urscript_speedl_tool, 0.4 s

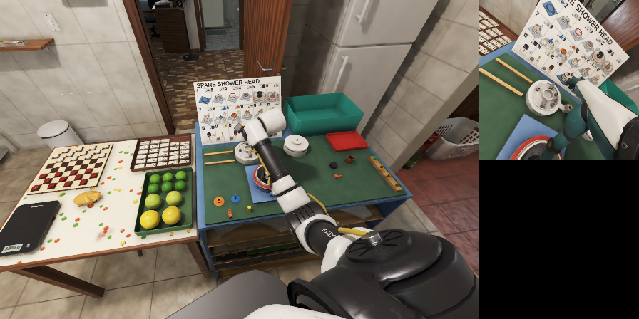R 68 569 600, 0 100 -1, -15 1 99, 96, tips 15 -31 110, 21 127 109, 4 127 111, -12 127 108, -30 122 87. Base. Camera 701, 0 74 68, 100 0 0

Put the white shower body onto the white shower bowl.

speedl(in_tool([0.057, 0.152, 0.104, 0.00, 0.00, -0.02]), a=5)
rq_move(0)
set_thumb([0.000, 0.004, 0.004])
set_index([0.000, -0.001, 0.000])
set_middle([0.000, -0.002, 0.002])
set_ring([0.000, 0.000, 0.000])
set_little([0.000, 0.000, 0.000])
set_base([0.000, 0.000, 0.000])
